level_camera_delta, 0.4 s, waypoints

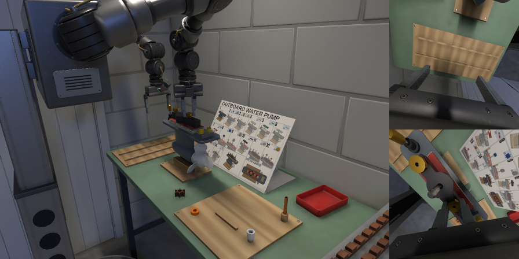R -33 295 1022, 0 100 1, 98 0 18, 27. L -197 347 1312, 0 100 0, -82 0 -57, 110. Base. Camera 560, -1 34 94, 100 3 0

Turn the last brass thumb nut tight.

R499500500500599500491 L500500500 B500500500
